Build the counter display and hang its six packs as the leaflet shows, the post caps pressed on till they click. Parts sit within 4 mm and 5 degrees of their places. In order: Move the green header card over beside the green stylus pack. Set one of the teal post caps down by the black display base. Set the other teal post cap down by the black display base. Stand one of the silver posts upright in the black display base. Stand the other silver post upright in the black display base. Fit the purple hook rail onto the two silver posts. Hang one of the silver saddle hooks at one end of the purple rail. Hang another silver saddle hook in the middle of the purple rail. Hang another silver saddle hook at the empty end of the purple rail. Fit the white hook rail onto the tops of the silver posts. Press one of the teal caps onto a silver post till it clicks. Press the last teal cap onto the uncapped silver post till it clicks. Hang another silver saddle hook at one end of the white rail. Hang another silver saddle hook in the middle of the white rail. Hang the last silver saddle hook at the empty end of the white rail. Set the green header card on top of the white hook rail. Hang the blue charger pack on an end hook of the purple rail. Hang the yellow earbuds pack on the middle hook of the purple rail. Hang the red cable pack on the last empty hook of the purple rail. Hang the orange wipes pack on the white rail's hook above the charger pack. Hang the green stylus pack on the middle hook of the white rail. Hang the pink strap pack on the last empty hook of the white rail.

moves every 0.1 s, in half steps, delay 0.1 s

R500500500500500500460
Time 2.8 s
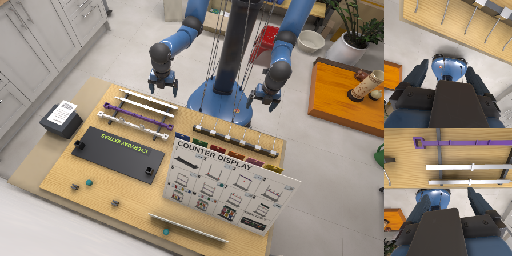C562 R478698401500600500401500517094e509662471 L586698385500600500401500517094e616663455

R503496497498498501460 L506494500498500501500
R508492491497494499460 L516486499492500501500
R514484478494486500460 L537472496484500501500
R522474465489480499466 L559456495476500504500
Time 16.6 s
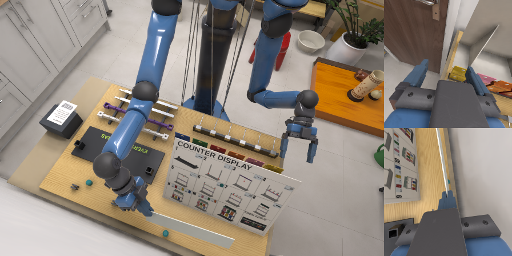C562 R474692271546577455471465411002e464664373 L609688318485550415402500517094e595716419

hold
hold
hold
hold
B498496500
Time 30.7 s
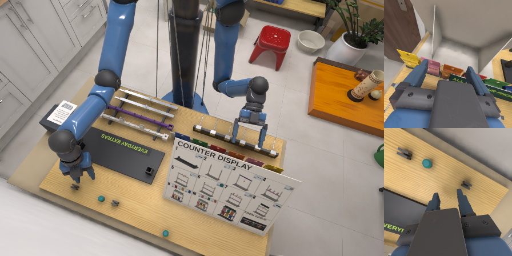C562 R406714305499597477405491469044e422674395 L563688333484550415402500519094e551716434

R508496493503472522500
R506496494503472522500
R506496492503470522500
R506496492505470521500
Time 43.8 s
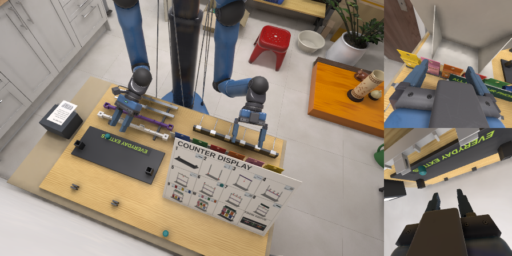C562 R435695353454551427581489442044e443716455 L563688333484550415402500519094e551716434

R557458493487532485500
R542464488488530483500
R528472484489528480500
R516480480490526476500
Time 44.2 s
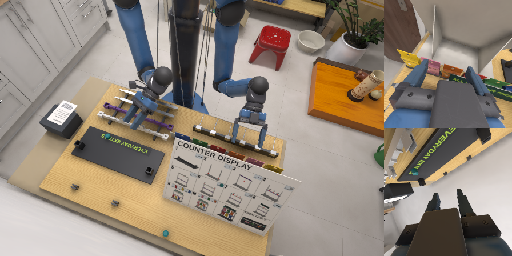C562 R448686351442549435563475426044e454711442 L563688333484550415402500519094e551716434

R507486477491524473500
R498492475492522471500
R494496475492520469500
R487498473492518469500
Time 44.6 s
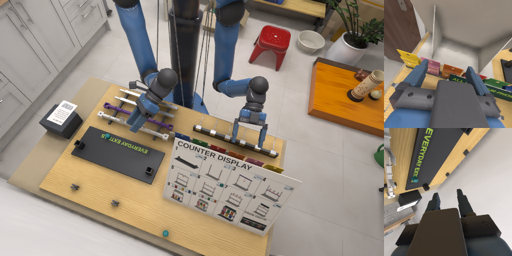C562 R450683346441556442541459419044e459706431 L563688333484550415402500519094e551716434

R482500470492518469500
R477502470491516467500
R475506470491514467500
R475508470492514469500
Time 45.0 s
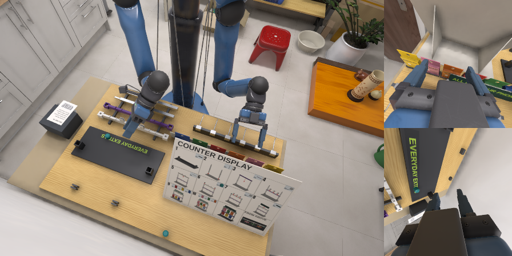C562 R446683340448566446518446418044e457702423 L563688333484550415402500519094e551716434

R476506472495512472500
R475506475495510474500
R475508477494510475500
R472506474493512473500
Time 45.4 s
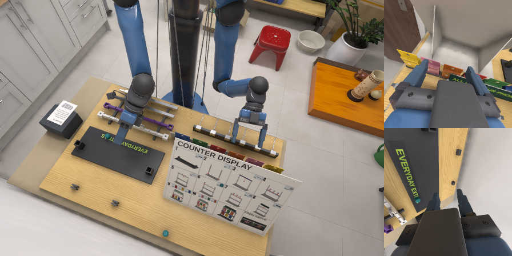C562 R440685334458573447497440420044e451699418 L563688333484550415402500519094e551716434

R469506470492512469500
R466510469491514467500
R464510468491516467500
R464508468493516467500
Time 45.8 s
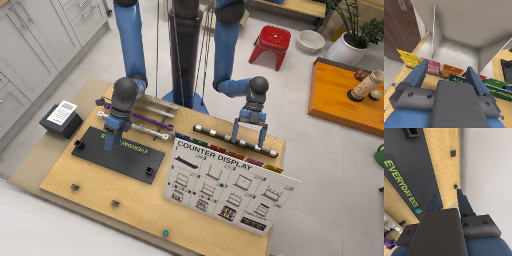C562 R434687327470578445475438425044e445698415 L563688333483550415402500519094e551716434

R466506469493516467500
R467506471492516469500
R465506472492516469500
R463506470492518469500
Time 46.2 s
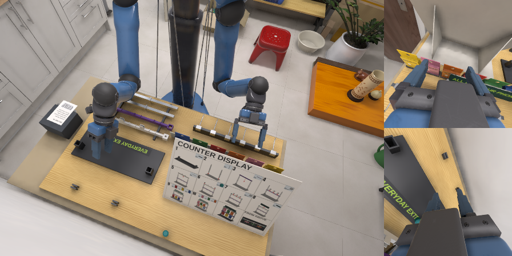C562 R426688320483581443451443434044e437696412 L563688333484550415402500519094e551716434

R463506470494518468500
R463506472494518468500
R463506472494520468500
R463506472494520468500
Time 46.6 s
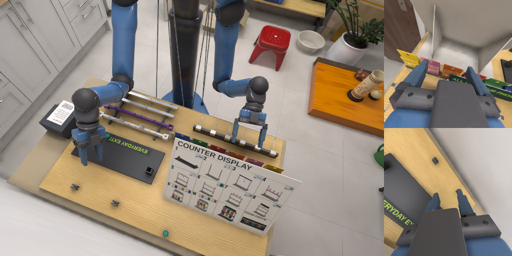C562 R417690314494580440430454445044e429693410 L563688333484550415402500519094e551716434

R462504475494520470500
R460504475494522470500
R460504475494522470500
R461504477494522470500
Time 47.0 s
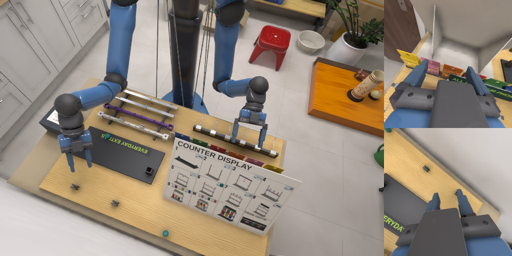C562 R409691308503577437413471460044e423691409 L563688333484550415402500519094e551716434

R461504477495522472500
R463504477495520472500
R466504480495520474500
R472502486498516482500
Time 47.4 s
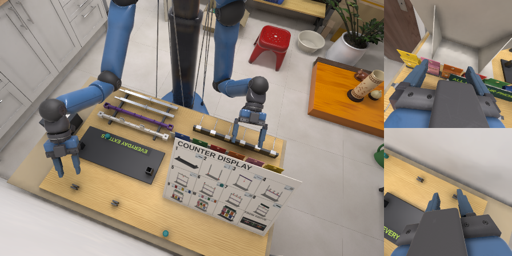C562 R400692303509573433403490476044e417689408 L563688333484550415402500519094e551716434

R480502492498510488500
R492500494
R497500499499502498500
hold
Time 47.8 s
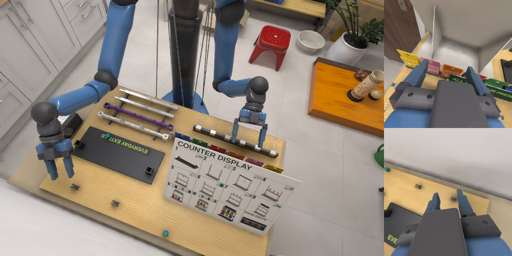C562 R395693300511571431401500484044e414687408 L563688333484550415402500519094e551716434

hold
hold
B498504505
B493514515
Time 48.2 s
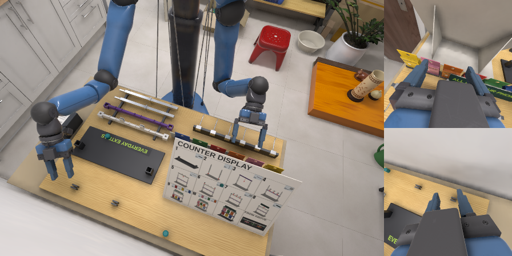C562 R396693300511571430401501485044e414687408 L563688333484550415402500519094e551716434

R504496501 B487525527
B483533535
B482536538
B483533535
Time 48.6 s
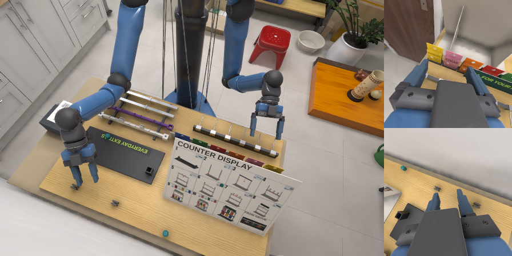C562 R424693296517571432403501476044e430687405 L588688343491550414401500510094e564716441

B487524526
B494511514
B502505508
B511510514
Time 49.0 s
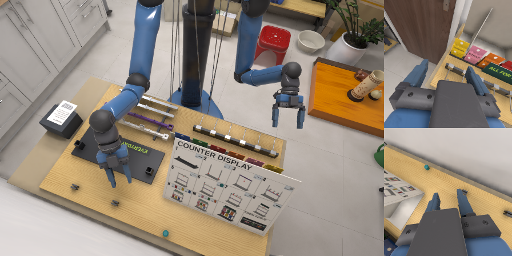C562 R448692295521571433405500470044e448687404 L608688354497550414400500504094e579716451

B519521526
B523530534
B523532535
B518526528
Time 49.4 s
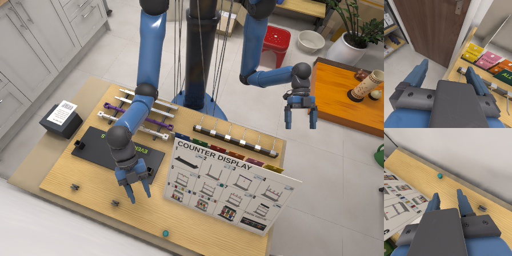C562 R472693281527571435408501462044e462687392 L626688352504551414400500495094e589716448

B509513515
hold
hold
hold
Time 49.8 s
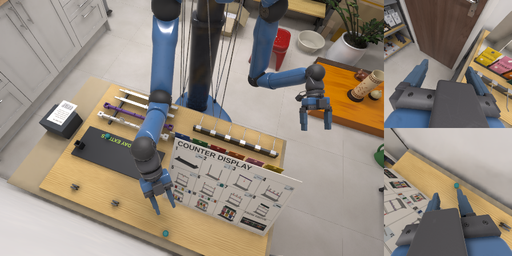C562 R486693275529571436409500458044e475687384 L638688353507550414400500492094e599716447

hold
hold
hold
hold
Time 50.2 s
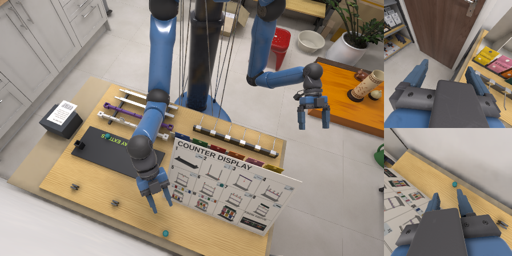C562 R486693276530571436409500458044e473687384 L637688353507551414400500491094e597716447

hold
hold
hold
R504506499 L502508499
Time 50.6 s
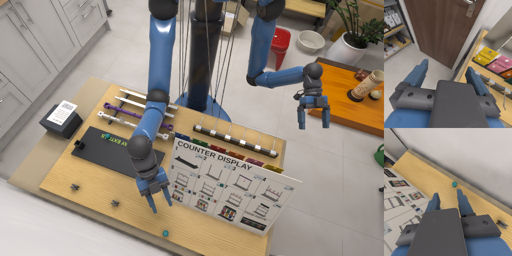C562 R485693276530571436409501458044e473687384 L637688353507550414400500492094e598716447

R502518499e500518500 L502520499e500518500
R500532500e500536500 L500532500e503536497
R498536501e499540498 L498534501e503540497
R500524500e500526500 L500524500e501528497
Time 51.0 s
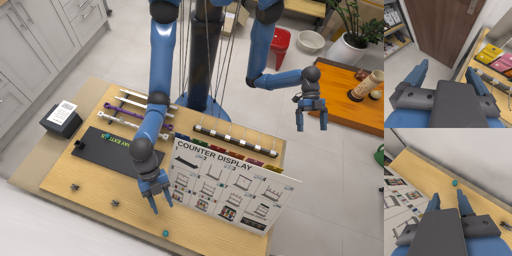C562 R485698276530571436409500458044e474691384 L637693353507550414400500491094e598720447

hold
hold
hold
hold
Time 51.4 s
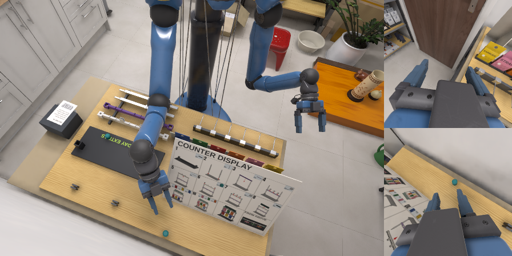C562 R485700276530571436409500458044e474695384 L637695353507550414400500491094e598723447

hold
R502506487
R502510470
R506518443
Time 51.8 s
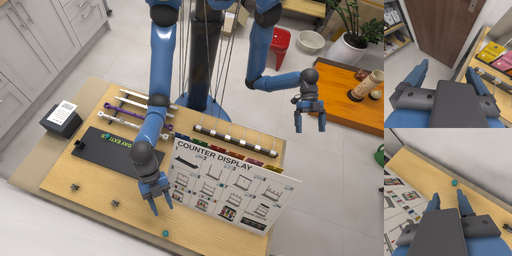C562 R485701273530571436409501458044e474694384 L637696353507550414400500491094e598723447

R510526423
R510536425500498500500
R507540439
R503538465
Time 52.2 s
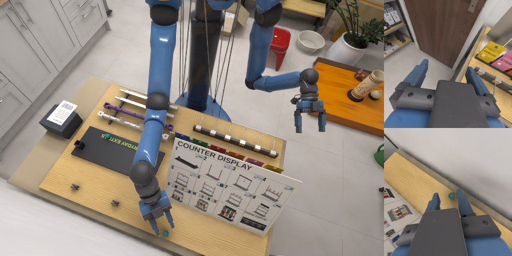C562 R487708258530571437410501457044e474682375 L637696353507550414400500491094e598723447

R500530487
R499518498
hold
hold
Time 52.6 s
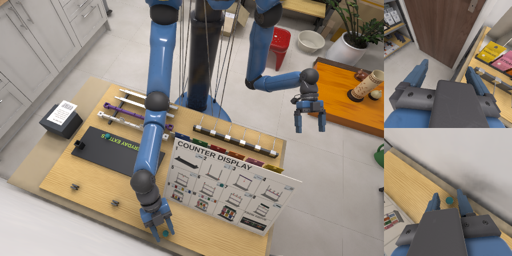C562 R487713255530571437410501457044e474677372 L637696353507550414400500491094e598723447

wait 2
R501508502
R501520502
R501530502
R501532502
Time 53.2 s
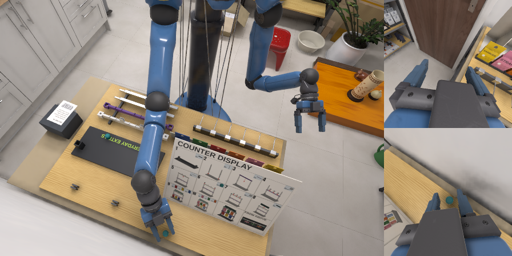C562 R487715255530571436410500457044e474678372 L637696353507550414400500491094e598723447

R500528500
R500522500
R500510500
hold
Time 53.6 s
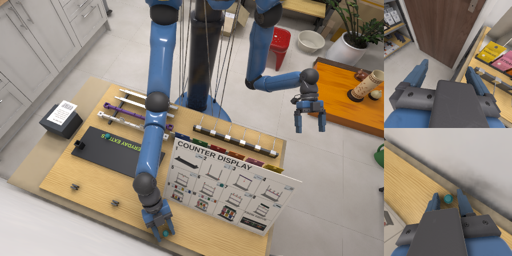C562 R487722255530571437410501457044e474678372 L637696353507550414400500491094e598723447

hold
R498500501500500500460
R498500501500500500460
R500498500500500500460
hold
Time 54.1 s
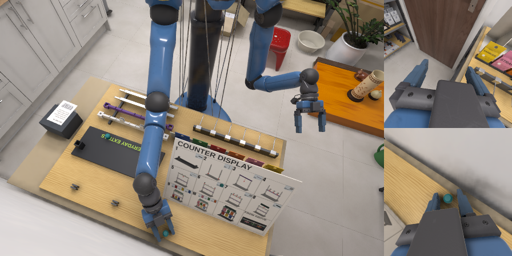C562 R487722255530571437410501457044e474678372 L637696353507550414400500491094e598723447

hold
R500500500500500500470
hold
hold
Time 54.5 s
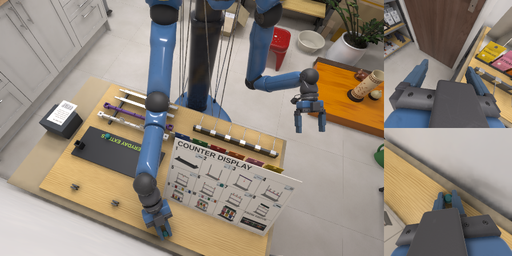C562 R487722255530571437410501457021e474678372 L637696353507550414400500491094e598723447

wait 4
R499488498
R499476498
R498462501
R499456509
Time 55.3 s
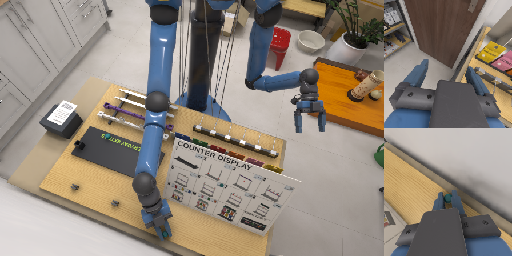C562 R487719255530571437410501457021e474677372 L637696353507550414400500491094e598723447

R499466530
R499482553
R496492571
R496496575
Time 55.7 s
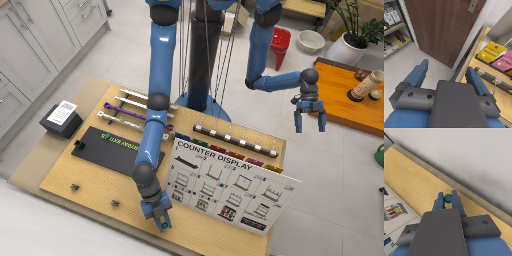C562 R487713263530571436409500458021e474686377 L637696353507550414400500491094e598723447

R497500560
R498502539
R500502519
hold
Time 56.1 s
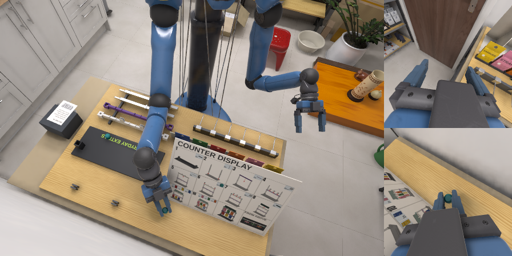C562 R486712275530571436409501458021e474697387 L637696353507550414400500491094e598723447

hold
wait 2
R502498499
hold
hold
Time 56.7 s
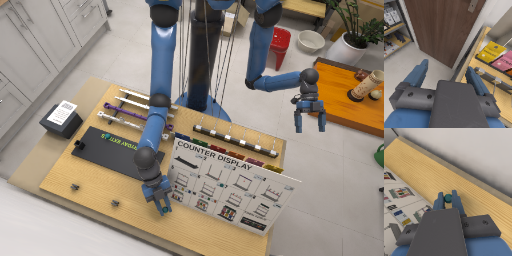C562 R487712275530571437410501457021e474698387 L637696353507550414400500491094e598723447

hold
R500496500 L500496500
R500490500e500490500 L500488500e500490500
R501478502e500478500 L500478500e498478501
R501468502e500468500 L498468501e499468503
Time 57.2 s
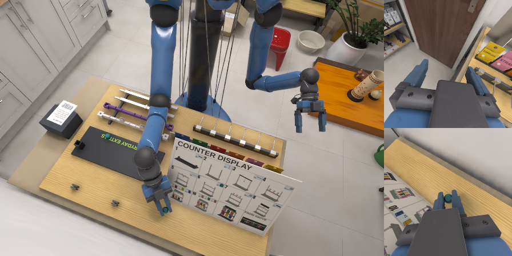C562 R487711274530571437410501457021e474697387 L637694353507550414400500491094e598723447

R499460503e500462500 L499460503e500462500
R498450501e499456498 L501450502e504458494
R500448500e499456496 L500448500e506458494
R500454500e499458498 L500456500e503460497
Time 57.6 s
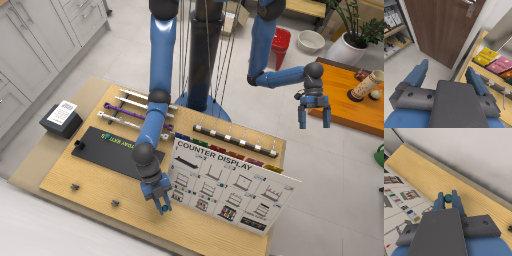C562 R487703275530571437410501457021e474689387 L637685353507550414400500491094e598714446

R500460500e500460500 L500460500e500460500
R500460500e500460500 L500460500e500460500
R500460500e500460500 L500460500e498460501
R500460500e500460500 L500460500e498460501
